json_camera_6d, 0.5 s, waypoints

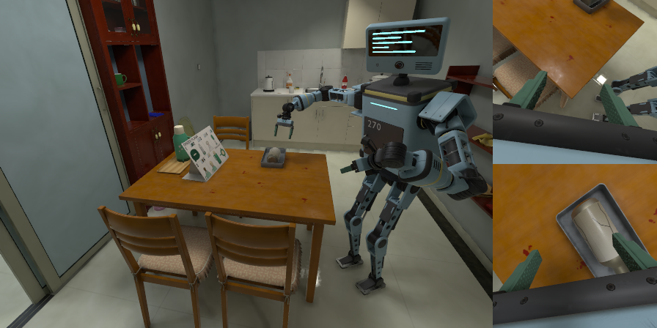R 265 -205 1768, -19 97 12, -83 -22 51, 106. L 442 20 1006, -27 24 93, 94 -17 31, 80. Base. Camera 1564, -3 -90 -44
{"right": {"position": [0.265, -0.205, 1.768], "rotation": [-0.529, 0.005, -0.849, -0.828, -0.223, 0.515], "gripper": 0.106}, "left": {"position": [0.442, 0.020, 1.006], "rotation": [-0.231, -0.956, 0.179, 0.936, -0.168, 0.309], "gripper": 0.080}, "base": [0.000, 0.000, 0.000]}

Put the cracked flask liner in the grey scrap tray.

{"done": true}
